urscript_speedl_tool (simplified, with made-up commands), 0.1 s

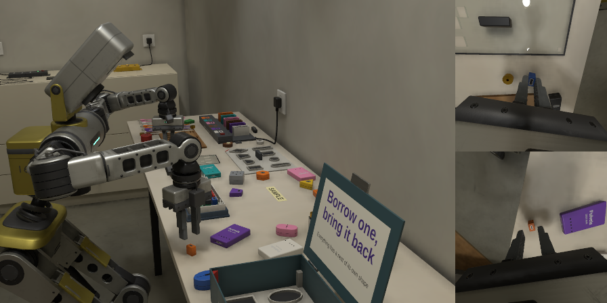R -105 570 1171, 0 100 0, 72 0 69, 28. L -233 601 1946, 0 100 0, -100 0 4, 13. Base. Camera 1430, -1 30 95, 100 3 0

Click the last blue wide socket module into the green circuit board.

right: speedl(in_tool([0.000, 0.000, 0.000, 0.00, 0.00, 0.00]), a=5)
right: rq_move(191)
left: speedl(in_tool([0.000, 0.000, -0.051, 0.00, 0.00, 0.00]), a=5)
left: rq_move(255)
set_base([0.000, 0.000, 0.00])
